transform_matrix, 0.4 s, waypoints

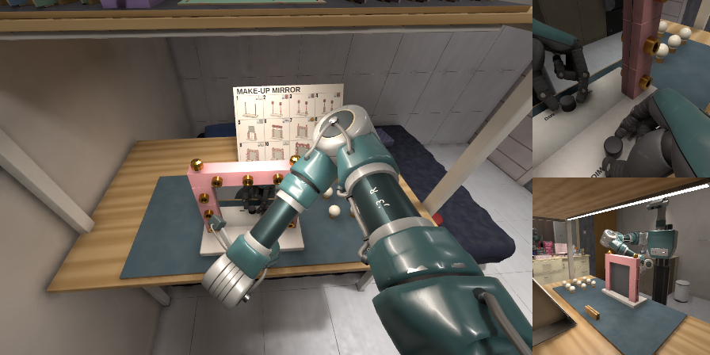R 427 -83 48, 56 11 -82, 20 -98 1, 16, tips 17 23 125, 16 63 125, 6 45 62, -10 43 56, -22 42 51. Base. Head -17 45. Camera 131 -26 592, 68 -21 -71, -29 -96 0
matrix: 0.803 0.203 0.560 0.427 0.170 -0.979 0.112 -0.083 0.571 0.005 -0.821 0.048; gripper: 0.016; thumb: 0.017 0.023 0.125; index: 0.016 0.063 0.125; middle: 0.006 0.045 0.062; ring: -0.010 0.043 0.056; little: -0.022 0.042 0.051
base: 0.000 0.000 0.000
head: -0.299 0.780

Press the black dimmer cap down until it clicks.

matrix: 0.803 0.203 0.560 0.428 0.170 -0.979 0.112 -0.080 0.571 0.005 -0.821 0.069; gripper: 0.018; thumb: 0.015 0.023 0.125; index: 0.015 0.070 0.126; middle: 0.006 0.044 0.071; ring: -0.010 0.041 0.063; little: -0.021 0.040 0.057
